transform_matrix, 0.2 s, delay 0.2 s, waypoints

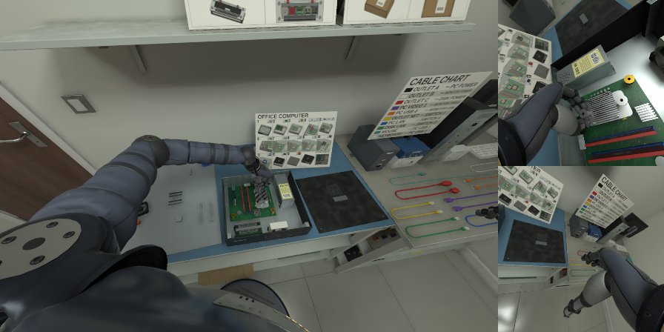R 410 -410 374, 0 0 -100, 100 0 0, 96, tips 15 -12 123, 21 106 124, 4 106 125, -13 107 122, -28 104 102. L 551 142 65, -14 16 -98, -64 74 21, 16, tips 17 -30 124, 24 -61 125, 6 -60 125, -10 -43 56, -22 -42 51. Base. Camera 122 28 728, 60 24 -76, 37 -93 0
right matrix: 0.000 1.000 0.000 0.410 1.000 0.000 0.000 -0.410 0.000 0.000 -1.000 0.374; gripper: 0.096; thumb: 0.015 -0.012 0.123; index: 0.021 0.106 0.124; middle: 0.004 0.106 0.125; ring: -0.013 0.107 0.122; little: -0.028 0.104 0.102
left matrix: -0.757 -0.639 -0.136 0.551 -0.654 0.740 0.160 0.142 -0.002 0.210 -0.978 0.065; gripper: 0.016; thumb: 0.017 -0.030 0.124; index: 0.024 -0.061 0.125; middle: 0.006 -0.060 0.125; ring: -0.010 -0.043 0.056; little: -0.022 -0.042 0.051
base: 0.000 0.000 0.000

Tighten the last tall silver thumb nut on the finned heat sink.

left matrix: -0.181 -0.971 -0.155 0.553 -0.983 0.178 0.032 0.142 -0.003 0.159 -0.987 0.065; gripper: 0.022; thumb: 0.017 -0.028 0.124; index: 0.024 -0.064 0.125; middle: 0.006 -0.064 0.125
